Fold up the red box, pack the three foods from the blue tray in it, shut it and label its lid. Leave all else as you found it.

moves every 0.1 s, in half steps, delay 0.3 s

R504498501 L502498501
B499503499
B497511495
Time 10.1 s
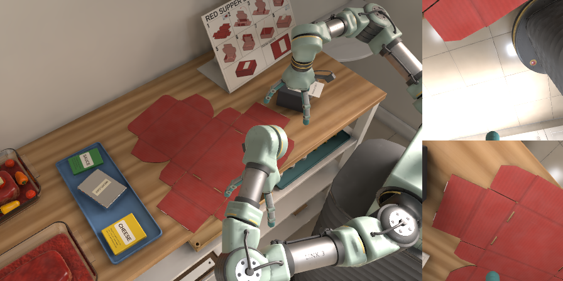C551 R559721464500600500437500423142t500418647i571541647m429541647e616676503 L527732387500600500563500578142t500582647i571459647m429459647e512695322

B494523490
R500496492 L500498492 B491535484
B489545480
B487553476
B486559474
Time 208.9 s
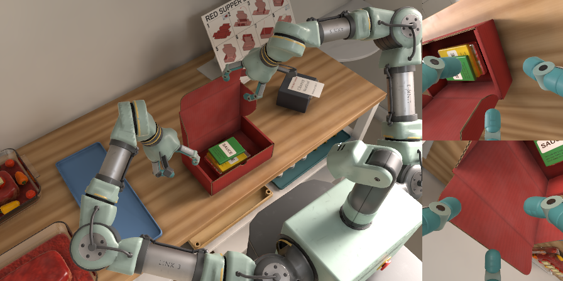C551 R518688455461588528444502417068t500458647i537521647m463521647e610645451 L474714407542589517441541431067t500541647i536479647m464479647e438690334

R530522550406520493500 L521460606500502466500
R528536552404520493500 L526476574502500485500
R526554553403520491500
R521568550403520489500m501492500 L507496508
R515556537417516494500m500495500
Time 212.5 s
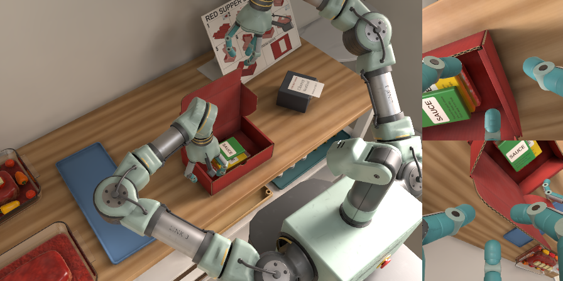C551 R518677468477597493442481421039t500472647i524514646m476514646e593647449 L491738414502600501431502428067t500541647i536479647m464479647e446687359

R461514466544484501500 L485572505
R463522467536486502500 L490560501
R474522476523492501500 L498540501
L500522500
hold
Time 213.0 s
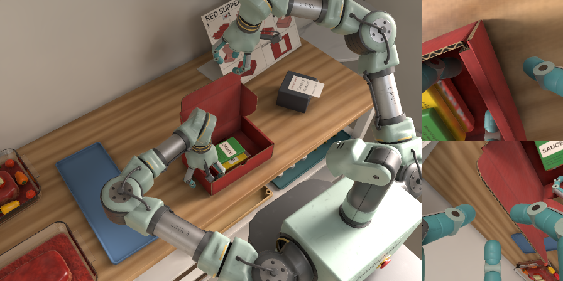C551 R509677462476594526454512412039t500472647i524514646m476514646e591641442 L489755419501600499431500428067t500541647i536479647m464479647e446697363

R500500500
hold
Lm499498502
hold
Li499498502
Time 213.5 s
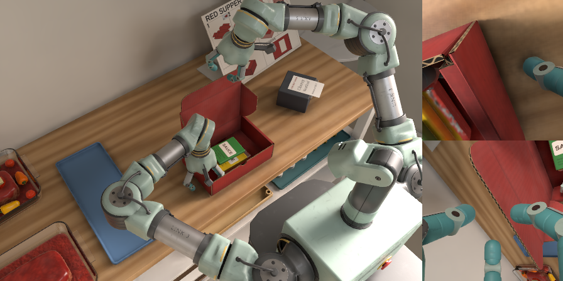C551 R506680459475590534457521412039t500472647i524514646m476514646e589640441 L488759419501600501431501428067t500541647i537480646m464480646e446700363

R501496502 Lm498497502
R501496504
hold
Li498498502
Lm497496502
Li498497502
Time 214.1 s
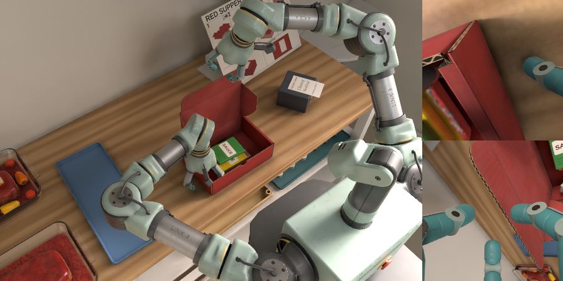C551 R505680459475591534457521412039t500472647i524514646m476514646e589641441 L488759419501600501431502428067t500541647i537480646m465480646e446700362

hold
R501506502t500505500i496498500m504498500
R499522502 Lm497496502
R499536504t500505500i496498500m504498500
R497546505500498500500t500505500i496498500m504498500
R497548505t500505500i496498500m504498500 Lm497495501
R497548505t500505500i496497500m504497500 Lm496495501
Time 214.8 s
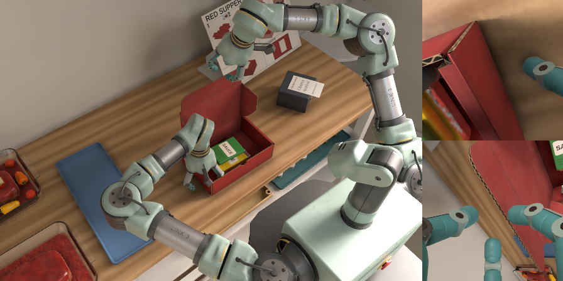C551 R505682460475591534457521412032t500477647i521513646m479512646e589641442 L488759419501600501431502428067t500541647i536479647m464480647e446700362

R499540504t500505500i496497500m504497500 Li499497501
R499526502t500505500i496497500m504497500
Rt500505500i496498500m504498500
Rt500505500i496498500m504498500
Rt500505500i496498500m504498500 Lm496495502
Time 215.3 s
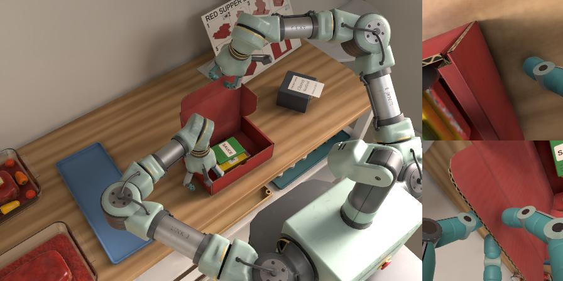C551 R504691461475591534457521412018t500484647i516509647m485509647e589645446 L488759419502600501431502428067t500541647i536479647m464480646e446700362

Rt500505500i496498500m504497500 Li499497501
Rt500505500i495497500m504497500
Rt500505500i500500499m505497500 Lm495494502
Ri500500499m505498500
Rt500504498i495497498m503499498 Li499496501
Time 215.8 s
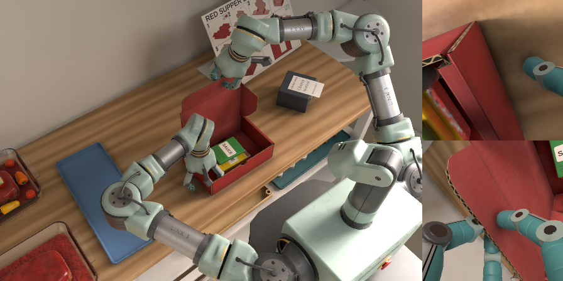C551 R504692461475591534457521412006t500491647i511507647m490505647e589646447 L488759419501600501431502428067t500541647i536479647m464479646e446700362

R504500499506500505500t500509494i487492493m509494493
R507502496519500515500t500514491i480488489m516490488
R510502491531498526500t500516490i479488486m518489487 L502516499
R513502488539498532500
R514504485542498535500 Lm494494502
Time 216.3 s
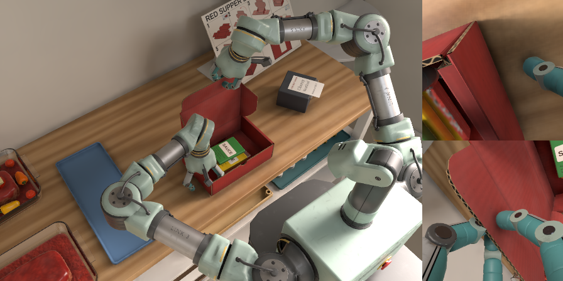C551 R504692461474590535457522412001t500494647i511506647m494504646e589646447 L488759419501600501431502428067t500541647i537479646m464479646e446700362

R514506485544500535500
R514512483544500535500
R514518483544500535500
R511528488543500533500
R507538494541500532500
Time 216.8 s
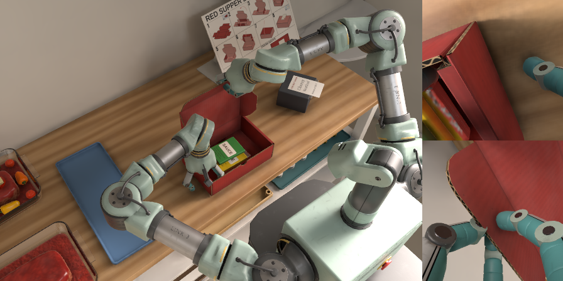C551 R506693458456569557452536420000t500494646i511507647m495504646e598644448 L488759419501600501431502428068t500541647i536479646m464479647e445700362

R501546502535500527500 Li499497502
R494550508525500522500e445510491
R491552513517500516500
R488552516512502511500i481489488e445508485 Li499498501m494495501
R491546517508502506500e450498473
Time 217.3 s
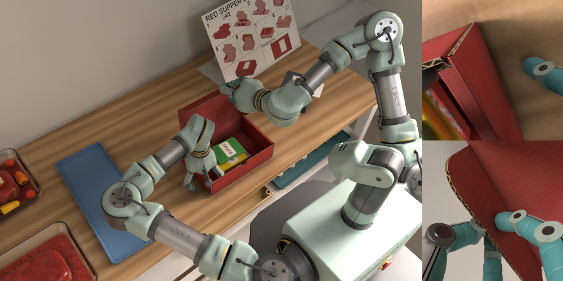C551 R507698457443539573444546431000t500494646i509505646m494503646e595642445 L488759419501600501431502428068t500541647i536479647m464479647e446700362

R491530513505502503500e463492474 Li500497501
Li500497501
R499510504i479489486
hold
hold
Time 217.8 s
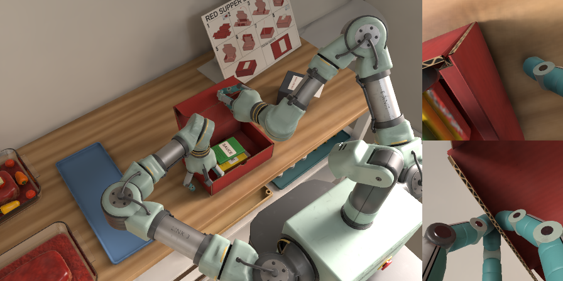C551 R505705459441528576440547435000t500494646i510505647m494503646e586642441 L488759419501600501431502428067t500541647i536479647m464479646e446700363

hold
hold
Lm494494502
Li501497502
hold
hold
Li501497501
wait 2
Li501497501m494494502
hold
Li502497501
R504500499494500495500
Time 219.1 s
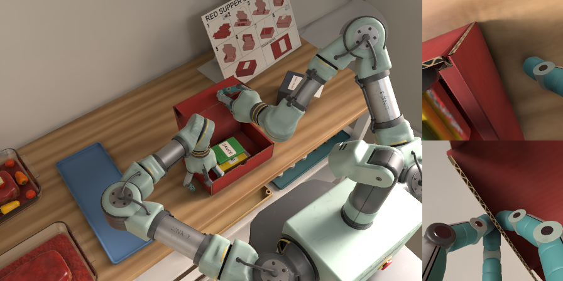C551 R505706459441528576440547436000t500494646i510505647m494503646e585642440 L488759419501600501431502428067t500541647i536479646m464479647e446700362

R508486493486502489500e531504520
R511472488478502482500e552504528
R513462488470502476500e562502527
R510458491464500471500e561498521
R507458496460500470500e550496514
R504464499465498475500
R502478499476498484500
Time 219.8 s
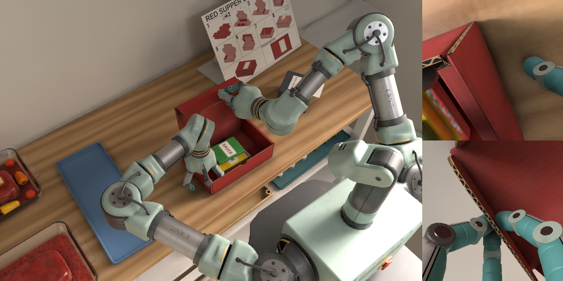C551 R507702458444539573443546432000t500494646i510505647m494503646e591642443 L488759419501600501431502428067t500541647i537479646m464479647e446700362

Li501498502
Lm492493502
hold
Lm492493501
Rt500512494i484490490m514492491 L502512499
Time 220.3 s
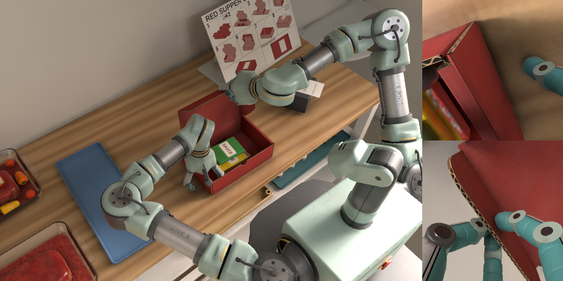C551 R508697456451561562450539423000t500495646i509506647m494504646e599641445 L488759419501600501431502428067t500541647i537479646m464479647e446700362

Rt500505498i494496497m505497497 L508486498
Rt500499500i501500500m499500500 L516450497
Rt500498500i501501500m498501500 L522412489
R505496496t500497499i502502499m498502499 L523382479i499501499m503503500
R517482480498500499500t500496499i503502499m497502499 L508374458505498496500m506506499
R528464467493500496500t500487499i510505499m491505500 L485374442512498490500i499502499
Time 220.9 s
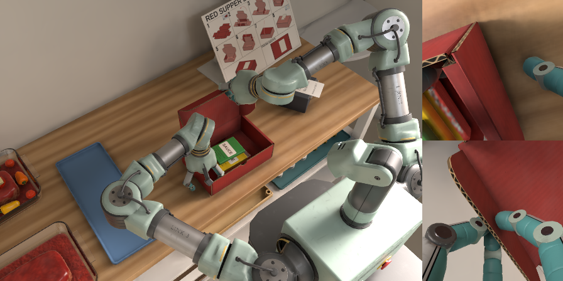C551 R507697457452562562450539423001t500494647i510506647m494504646e599641445 L488758419501600500431501428072t500541647i537478648m460475647e446699363

R539450461481502493500t500480500i516509500m484509501 L452382423519498480500i500501499m504503499
R542446466466506491500t500476501i520511500m478512501 L426390414525500472500
R542456494443510492500t500478501i518510500m479512501 L412396437525500453500
R538470522424514491500i510506500 L413400476521502437500
R536482550410518493500t500494500m493504500 L426406524512502423500
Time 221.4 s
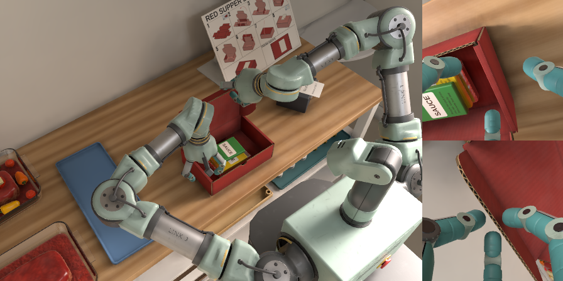C551 R511693453453565560450537421025t500480646i520512646m484509646e602639443 L488733411505600505431507428068t500541647i536479647m463478647e444686353

R535488562404518493500 L439416560506504415500
R535492562404518493500 L451422581501504414500
R534496557407518495500 L459428587499504415500
R530504552407518495500 L484436601500502431500
R530514550407520495500 L511450612500502452500
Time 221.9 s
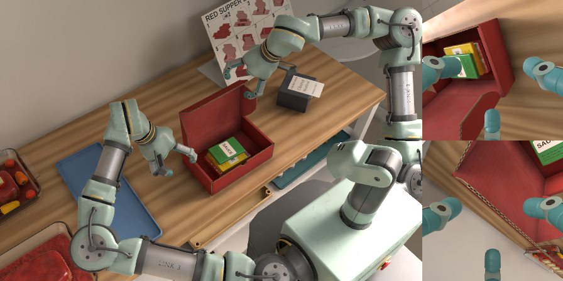C551 R518688456462589524443498418067t500458647i536521646m464521647e610646452 L473712408547587517443545431068t500541647i536479646m464479646e438690334

R528528550404520493500 L526466594501500475500
R528542550404520493500 L524482558
R525554549404520493500 L513492521
R521558542406518493500
R513544530429514494500
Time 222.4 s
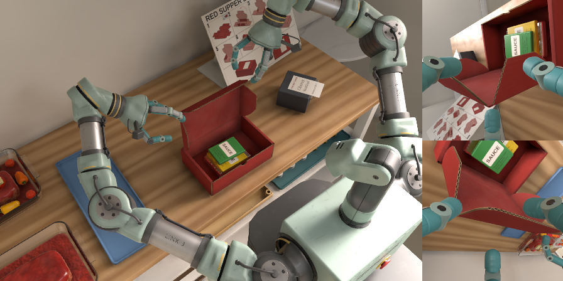C551 R524689466465587467432452445067t500458647i536521646m464521647e609660463 L470700428581557515467565432068t500541647i536479646m464479646e444691357

R509526516460508498500
hold
hold
R502498493500500500500
hold
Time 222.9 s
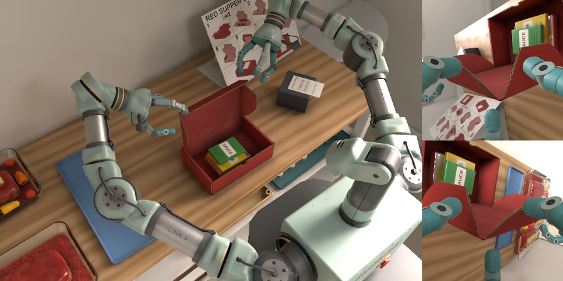C551 R528698473462559428426435486067t500458647i536521647m464521647e604678471 L472699431582556515468566432068t500542647i536479646m464479646e446690359

hold
hold
R500500494
hold
hold
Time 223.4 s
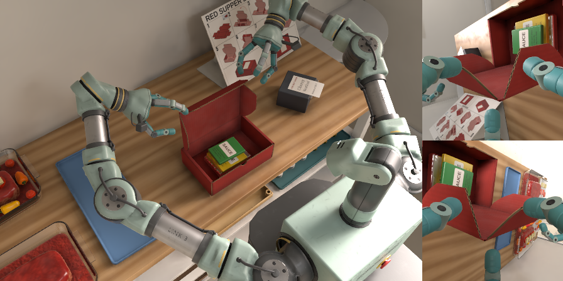C551 R528699473461556427426434489067t500458647i536521647m464521647e604679471 L472699431581556516468566432068t500542647i536479646m464479646e445690359

R503498495
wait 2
R485496500507502488500 L505496515491500511500
R469496501513502475500 L507496531481498520500
R459504496516502470500 L515502537476498524500
R463516488513502475500 L522516531480496518500
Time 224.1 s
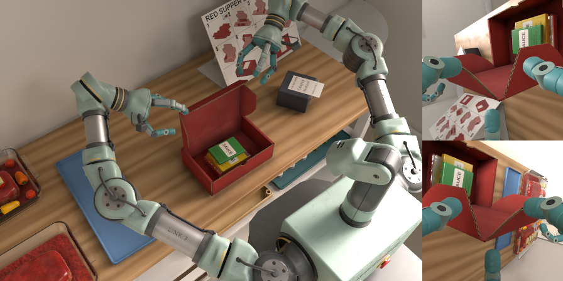C551 R528699473461556427425434489067t500458647i536521647m464521647e604679471 L472699431581556515468566432068t500541647i536479646m464479646e445690359

R476528476505500490500 L529528514492498507500
R490532466497498505500 L535534500505502496500
R500534458491496519500 L540534486517506489500
R506534457490494528500 L541532484524506482500
R508532456489492534500 L543532483530508481500
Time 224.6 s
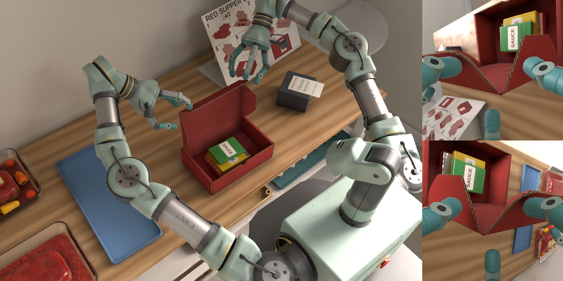C551 R521701473470567432416448485067t500458647i536521647m464521647e592675468 L474701437574567509462553424068t500541647i536479646m464479646e452684368

R508532456493492538500 L540532482532508482500
R514526456504494534500 L538526474534506494500
R520520456517496530500 L536520466534504509500
R529516456527500527500i500499500e576506504 L534516461535500519500
R530518455531500526500 L534516459534500523500
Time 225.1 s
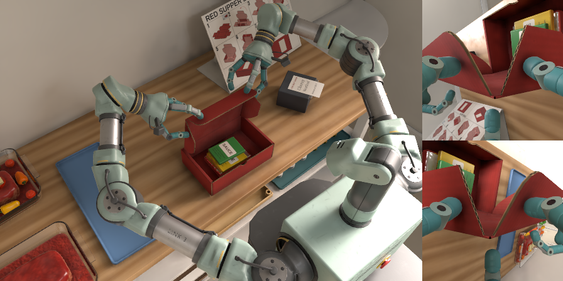C551 R521708465462557427428432485067t500458647i536521647m464521647e605685473 L482708435581556515465568435068t500542647i537478646m464479646e445699360

R531520457533500526500 L532520459534500523500i500501500
R528522460533500526500 L530522462532500524500t500500499
R526524463533500526500 L529526464532500524500
R526528463533500526500e541510496 L527528465533500526500e487516443
R527530465533500526500e536510495 L527530465535500525500e489516443
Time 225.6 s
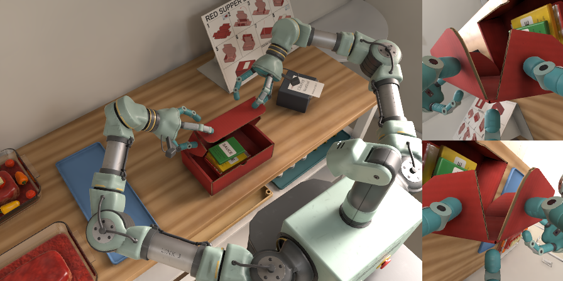C551 R526713456452559436443423472068t500458647i536522647m464521647e622687474 L488713428575559528457577453068t500542647i537479646m464479646e439707348

R525534465533500526500e558514491 L525532465535500525500
R524536468533500526500e556520492 L524534468534502523500
R522536470532500524500i500498500 L520532469532502522500
R515524479522500516500 L501504462522500516500t500500501i499501500
L477470459
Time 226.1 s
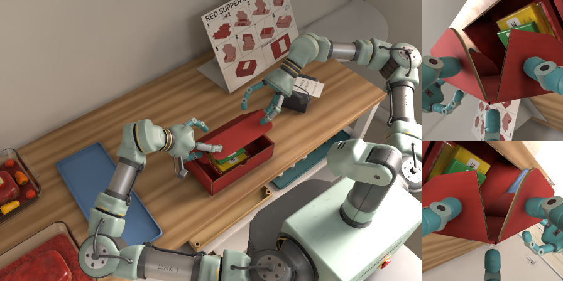C551 R531719450441564450457423453068t500458647i537522647m464521647e635689473 L493719422564563543443577472069t500542646i537478646m464479646e437710335

Ri499498500 L442438480504500505500
R501500498502500501500 L418426512500504506500
Ri499498500 L420440553492520521500
L438466585485540542500
L466494602479556561500
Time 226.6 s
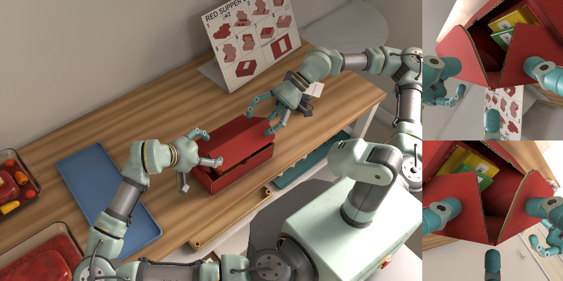C551 R533724446434563459465426442068t500458647i537522647m464521647e642692471 L491719415557563552434574483068t500542647i536479646m464479646e436711324

Ri499497500 L487510608475562570500
Rt500500499 L499520607475564576500
Ri499497500 L504526605475566578500
L508530604477570576500
L517536606480572571500
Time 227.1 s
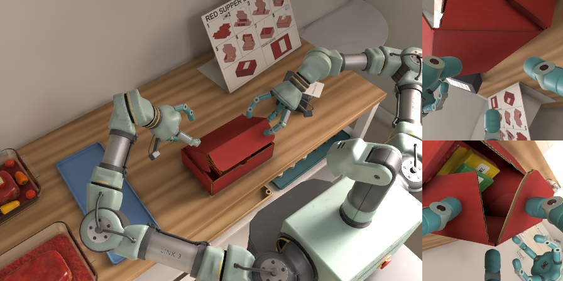C551 R533724446434563460465427442068t500458647i537522647m464521647e643692471 L479713430548582531414551498068t500542647i536479646m464479646e441693348

Ri499497500 L542546604486576557500
Rt500501501 L570556602493580540500
L591566594498582521500
L596572584501578510500
Ri499496499 L581576561503560503500
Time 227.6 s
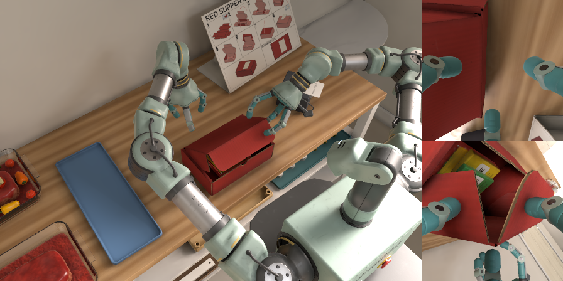C551 R533724446434563460465426442068t500457646i537522647m464521647e643692471 L480721452510600502408508539068t500542647i536479646m464479646e466675381

Rt500501500 L561578538502540501500
L538578516502522499500
L522574504
L511552497
hold
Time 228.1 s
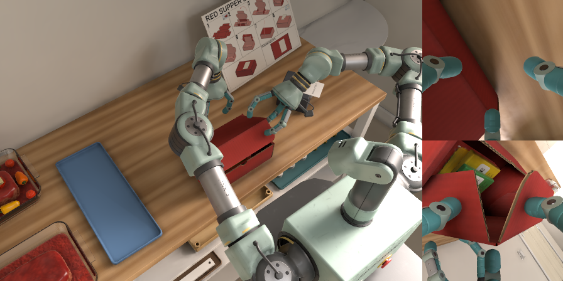C551 R534724447434563460465426442068t500458647i537521647m464521647e643692471 L497735468500600499437501578068t500542647i536479646m464479646e485682398

Ri498497500
hold
hold
hold
Ri498498500
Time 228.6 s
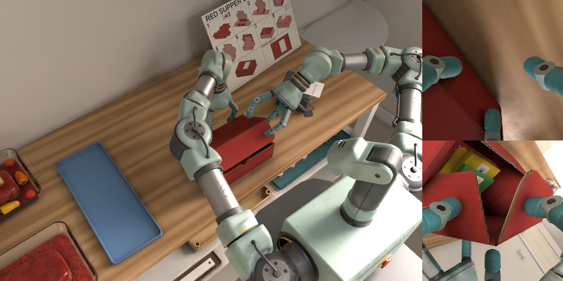C551 R533724446434563460465426442068t500458647i537520646m464521647e643692471 L500746469501600500441501581068t500542647i536479646m464479646e484688400

L498498494
L498498492
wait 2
Li501499500
L499498496
Lm500498501
R498500499499496498500t500501499
R496508501496486495500i498498499 L501498496501500502500
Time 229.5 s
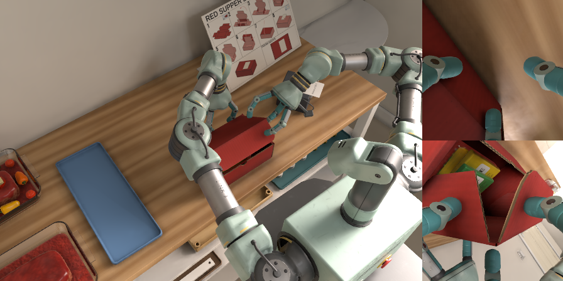C551 R534724446434563460465426442068t500458647i536521647m464521647e643692471 L500746468501600499441501580067t500542647i536480646m464480646e483688400

R493518506493478490500
R490524509493474490500 L501498498501502502500
R489526512495478489500 Lm501498500
R488526514498484492500t500500501 Lm501498499
R488526514505492490500i497494500 L501498496
R489522514516498489500i496493500
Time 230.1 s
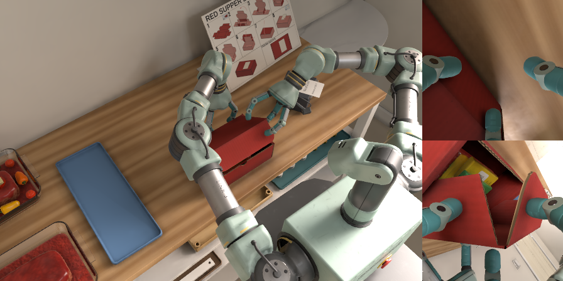C551 R533726447441564452468426441068t500459646i537523646m464521647e638693473 L500745468500600500441500580068t500542647i537479646m463479647e483688400

R494518508528502488500i495491499
R497512503534506488500t500499500i494490499
R499508498536506489500i493489498 Lm500497500
R501506498537508491500i492489498
R503506495538508493500t500503500i496495499m503498500 Lm500496500
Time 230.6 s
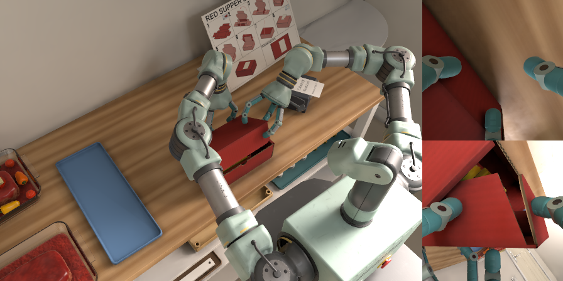C551 R531732450449571451466431436071t500459647i540526647m464521647e632692474 L500745469500600500441500581068t500542647i537479646m464480646e484687400

R503508495538508493500t500506499i493495499m507496499
R504508493538508495500t500499500i496497500m499500500 Lm500495501
R503508491539508497500t500497500i495495500
R505510488539508499500i494494500 Lm499495501
R506512486540508502500t500499500i493493500 Lm499495500
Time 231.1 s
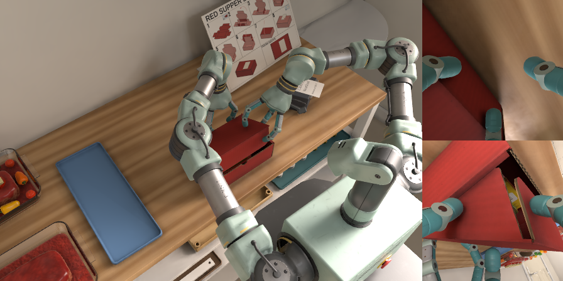C551 R532734450453584473458451423067t500461647i540524647m466519646e630683472 L500745469500600500441500581067t500542647i537479646m464481646e484687400

R508510485535508504500i492493500e490466488
R505506490i492492499e493478492 Lm499494500
Ri492492499
R499500498
R498498501502500501500 Lm500494500
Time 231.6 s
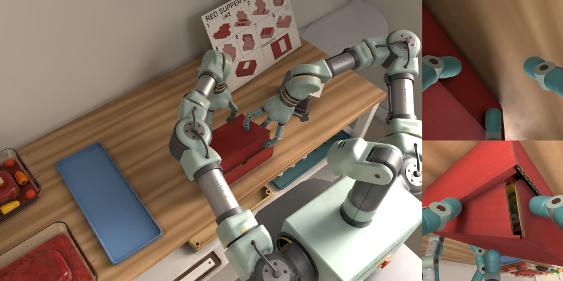C551 R533737448453588498454473415070t500458646i539524647m464521647e628675470 L500745469500600500441500581068t500542647i537479646m464480647e484688400

Ri493492499
hold
R499498498502500491500
R501498498502498479500i493491499 Lm500494500
R503496495501496468500
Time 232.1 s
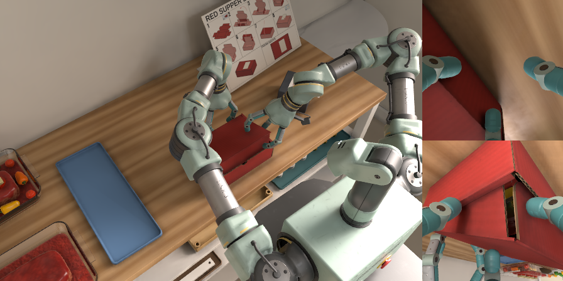C551 R534737448452588502453476415068t500458646i537523647m464521647e627674469 L500745469500600500441500580068t500542647i537479646m464480647e484688400

R505496490502496464500
R511498482501496462500i494493498m501500500 Lm499493500
R517500474499496463500i494495498m503501500
R520504469500496465500m506501500
R523506464499496469500i496499499m508501500
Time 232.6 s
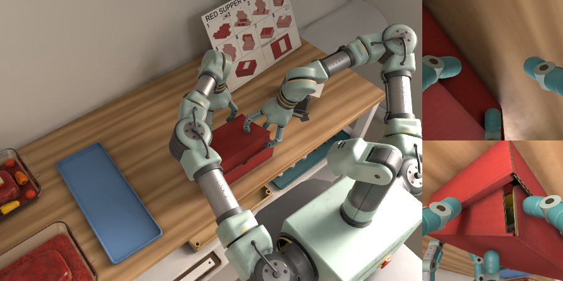C551 R535737447465594501452483414069t500458646i537519647m461520646e621669468 L500745469500600500441500580068t500542647i537479646m464479646e484688400

R523510464501498475500i500502500m508501500 Lm500499501
R521514466500498479500i504505501m507500500
R517522474499498484500i505505501 Lm501501500
R509528483498498488500i504504501 L501498496m501502500
R503524491500498492500 Lm501502500
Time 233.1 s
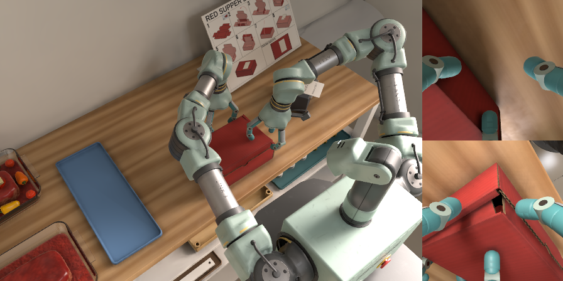C551 R538738443485599501451493413064t500458646i531515645m462521647e611663465 L500746469500600500441500581070t500542647i537479646m463475647e484688400

Lm501503500
R501506496
Rm501500500
Rm500500501
Rm500501501
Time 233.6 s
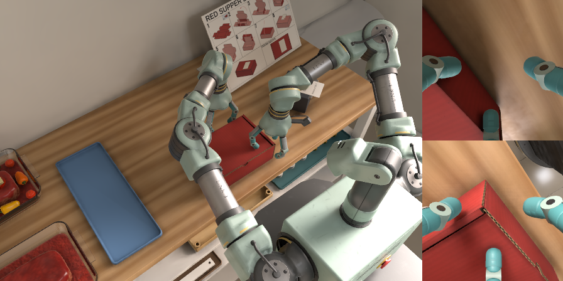C551 R541742439494600500452497413066t500458646i536521647m466521646e607663465 L500746468500600500441500581069t500542647i537479646m463477647e484688400

Rm499501501
R501504498
hold
Rm498501501
R504492499t500507500i494497500m505497501 L499492496t500493499i494503500m506504499
R507464504i495497500m504497501 L497478497t500488499i490506500m511507499
R522438516505498503500t500509498i488493497m512493497e542468485 L494462495t500488500i490506500m511507500
R548424542512490513500t500519494i476486491m524486491e593468483 L494450495i493504500m506504500
R578432564521482521500t500527489i467481482m533481482 L494448493t500495499i492504498m507504498
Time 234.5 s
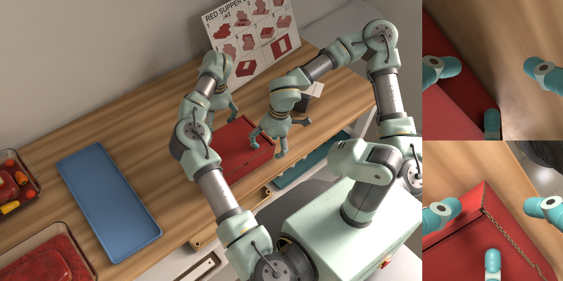C551 R541742439494600500452497412065t500460647i535520647m465521646e607663465 L500746468500600500441500581065t500540647i536479646m465479647e484688400

R599446585527474527500t500499502i503502503m496502503 L494448493t500499500i499501500m502501500
R608456597530472531500i515509508 L491450490500498500500t500497499i496502499m504503499
R612464602533470532500 L487450483t500487496i486508494m515509494
R612472602533470532500t500495502 L481456470t500499500i499501500m501501500
R611482600533470532500 L479464456t500493498i491505497m509505497
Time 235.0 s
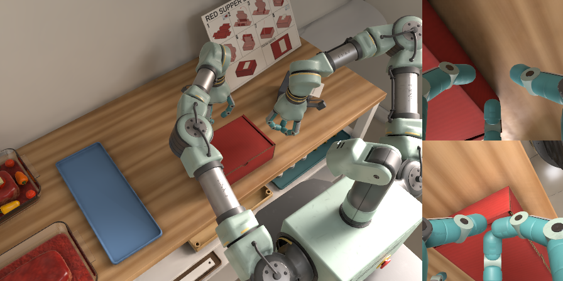C551 R551730449485598509459501409007t500484640i508504637m492505637e628659462 L499737468500600500441500581038t500528646i523486646m477487646e485682399

R609496599533472532500 L478474446t500506503i506496504m492495504
R608512597532472530500 L476484440m494496503
R606530596532474530500 L477490438t500505502
R603544594531474528500 L477494436
R600556591531474526500 L477496436500500500500
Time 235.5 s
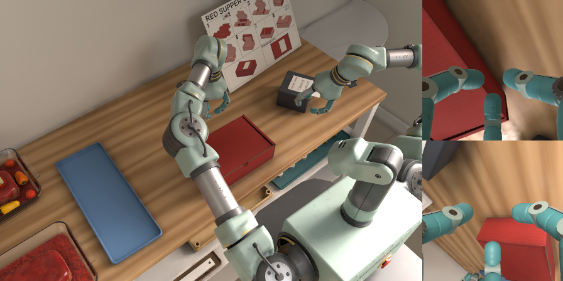C551 R574725471458588523478515404043t500470647i526515646m474515646e668681455 L495729463500600500440500580022t500521645i516491644m485491644e480677394

R600562589529476527500 L475496437i501500500
R588556576526478524500 L479496444m499500500
R559538549e521562458 L487496462
R528516523511494507500
L498498492
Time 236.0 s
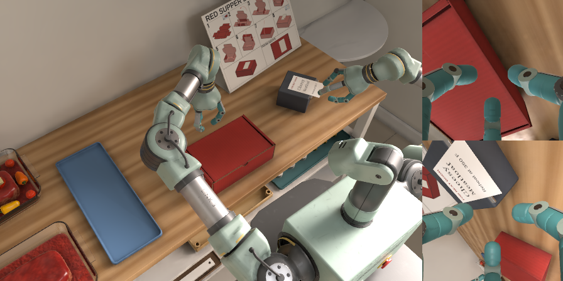C551 R594733491436571530491532406043t500470647i526515646m474515646e689714439 L491728450499600500441500580035t500526647i522487647m478487647e468675383

hold
hold
hold
hold
hold
